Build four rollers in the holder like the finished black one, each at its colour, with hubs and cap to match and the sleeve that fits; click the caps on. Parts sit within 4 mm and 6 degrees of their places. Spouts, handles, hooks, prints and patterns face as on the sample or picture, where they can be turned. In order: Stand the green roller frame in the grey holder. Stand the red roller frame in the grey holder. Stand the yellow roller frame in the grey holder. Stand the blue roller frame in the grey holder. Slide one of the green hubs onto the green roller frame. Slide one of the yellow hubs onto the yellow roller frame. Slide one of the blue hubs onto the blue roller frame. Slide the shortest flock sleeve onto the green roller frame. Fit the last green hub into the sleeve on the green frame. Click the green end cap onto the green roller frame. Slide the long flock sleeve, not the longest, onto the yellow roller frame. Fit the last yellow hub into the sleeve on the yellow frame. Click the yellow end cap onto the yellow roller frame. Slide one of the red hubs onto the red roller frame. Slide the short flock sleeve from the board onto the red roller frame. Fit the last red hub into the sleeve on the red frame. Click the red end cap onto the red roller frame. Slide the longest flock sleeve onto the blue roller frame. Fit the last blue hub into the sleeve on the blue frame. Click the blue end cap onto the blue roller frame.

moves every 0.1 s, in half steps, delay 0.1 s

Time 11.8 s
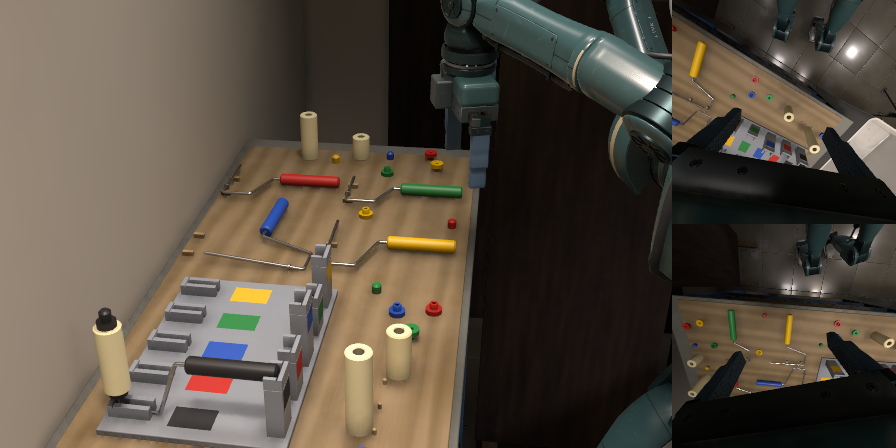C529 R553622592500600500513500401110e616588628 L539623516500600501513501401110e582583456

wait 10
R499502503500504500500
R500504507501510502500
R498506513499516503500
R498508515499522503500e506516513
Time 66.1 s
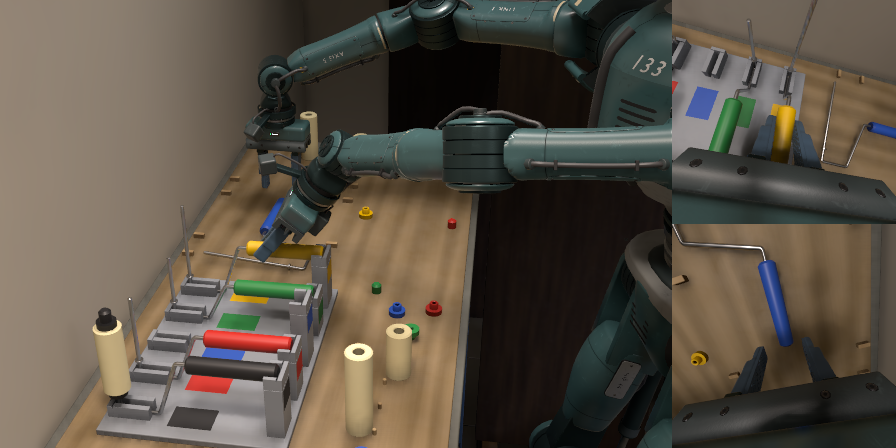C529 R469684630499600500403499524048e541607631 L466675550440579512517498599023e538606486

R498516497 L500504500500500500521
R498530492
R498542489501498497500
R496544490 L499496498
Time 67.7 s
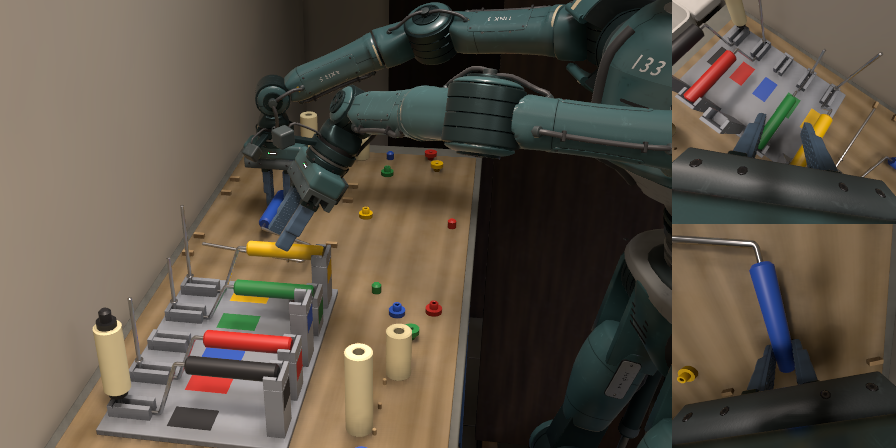C529 R468691628499600500403499523023e539612627 L475659533447583480473506596048e538592482

R499400491501496513500 L527476456494464494500
R502400480500496516500e534432545 L527474456494464494500
R509408457500496519500 L526474454494464494500
R519424435501494521500 L526476454494466494500
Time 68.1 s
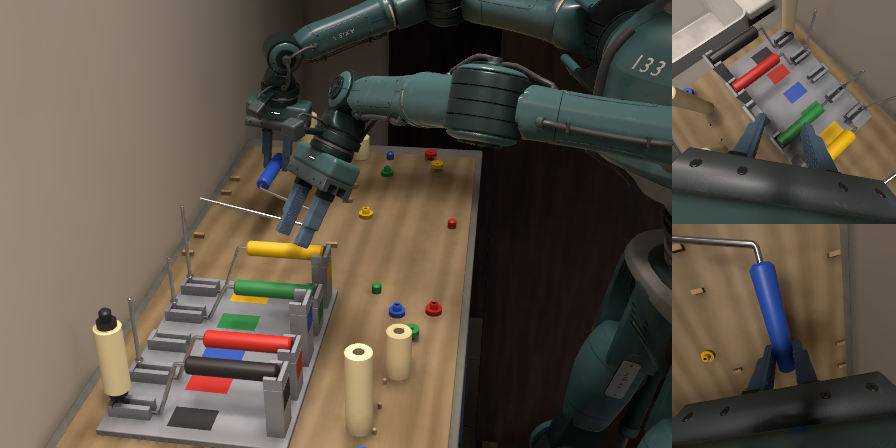C529 R468670625488599501403488520023e545598637 L480654523459583464449512585048e539589481

R523440415502494522500 L528476454492466495500
R526454404500494523500 L529474456492464495500e503482498
R528462401500494523500 L528474457494464494500
R528466401500494523500 L528474457494466494500
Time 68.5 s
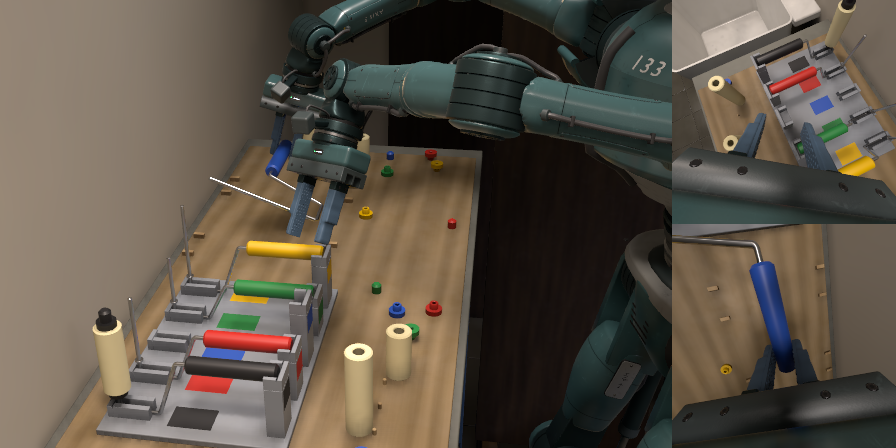C529 R473658607471596502406471516023e551589643 L486648514473583451429518568048e540586479

R529468398499494522500 L528476457494466494500
R529470398499494522500e491472482 L528476457494464494500
R530472400500494523500 L528474457494464494500e505482492
R530476400500494523500 L529474456493466493500e507472496
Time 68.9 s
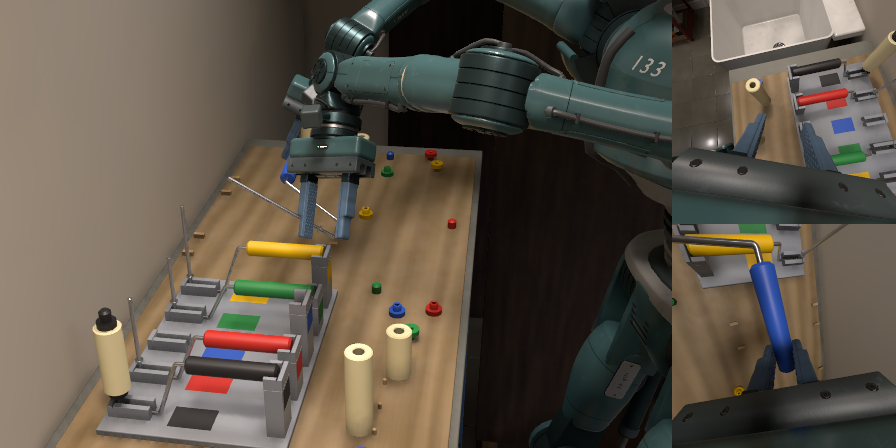C529 R479651585455589501411455511023e551584641 L493643505491581443415523547048e540583477

R531480397500494523500 L531474458491466494500e509472495
R530484395500494523500 L529474459492464495500e509474492
R530488395500494523500 L529474459494464494500e507480489
R531492397500494523500 L527474460494466494500e508480486
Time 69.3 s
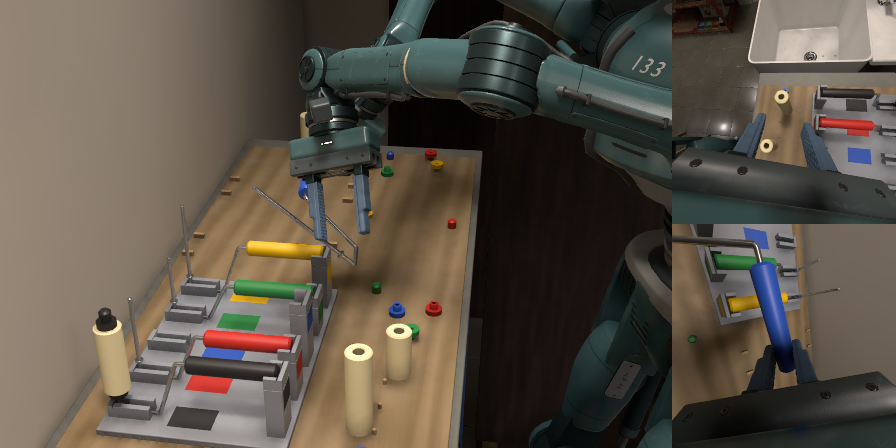C529 R485647563440580500420440507023e544580631 L499637495510578438407529522048e542577475

R532496396500494523500 L528476462494466494500e507480489
R532500396500492523500 L527476464494468494500
R532506396500492523500 L521480473495474496500
R531506397501494525500 L515486482496482498500
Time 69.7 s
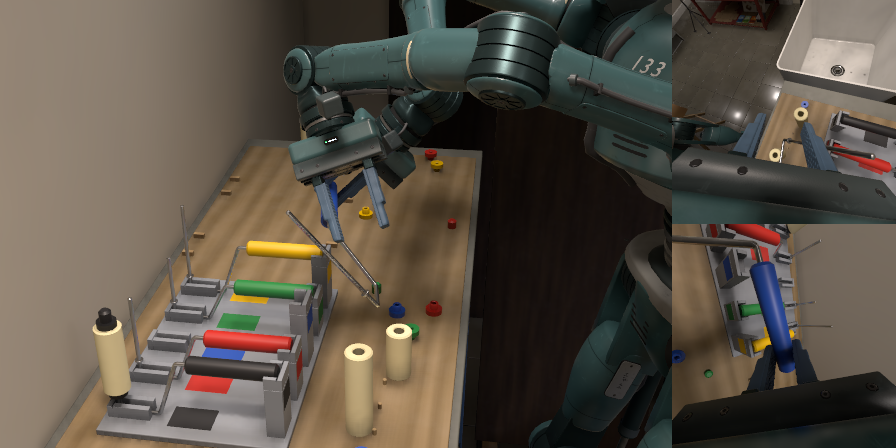C529 R492646540427568497432427502023e535579613 L505632488528575440406533498048e543574472

R531508397501494525500 L508494490
R533510397500494523500
R533510400500494523500 L500500500500500500500
R530508404500494523500e507522385
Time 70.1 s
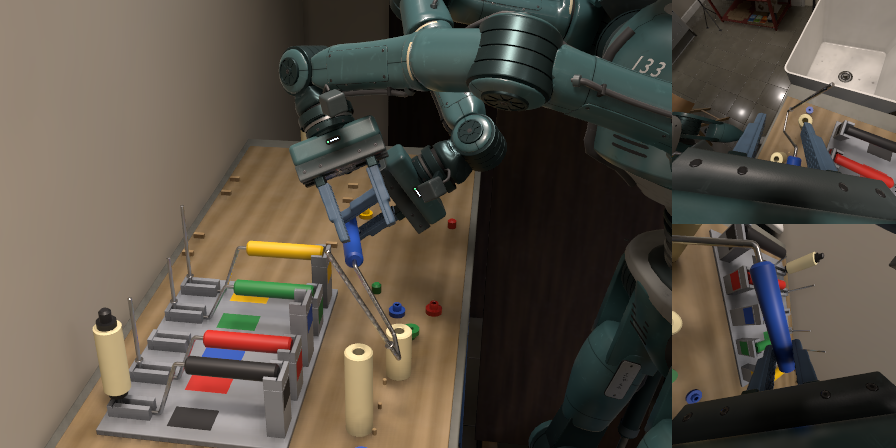C529 R499648518416553495447415499023e530584588 L506631486532574441406534492048e543573470

R525496422500494519500
R519482444500496512500
R510470470500498507500
R504464488
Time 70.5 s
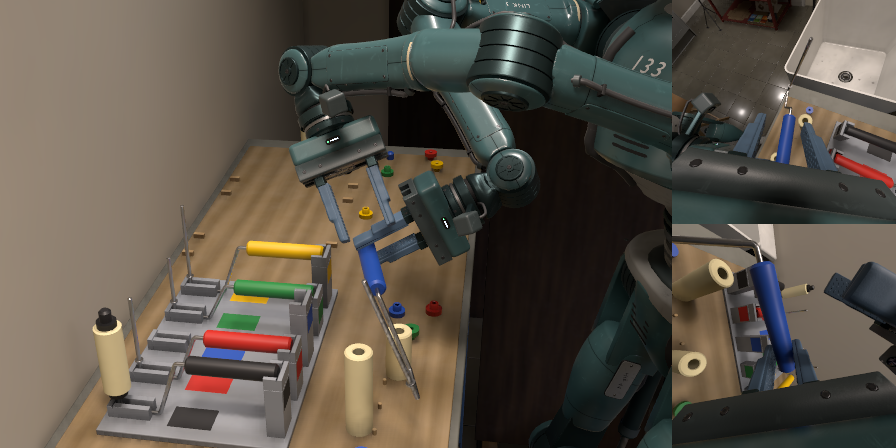C529 R503647502410543492457410497023e532587569 L506631486532574441406534492048e543573470

R501474497
hold
hold
hold
L501514495
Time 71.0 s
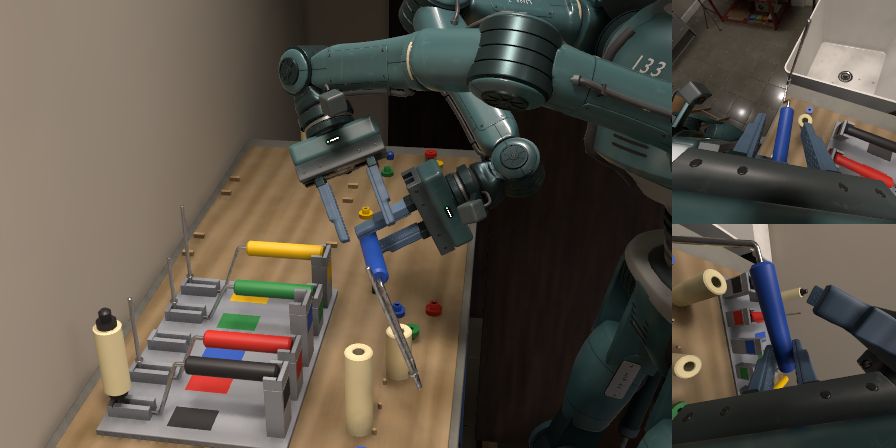C529 R503642501410542492458409497023e533584569 L506631486532574441406534492048e543573470

L505528490500498500500
L509542485
L511546487500498500500
L511540491
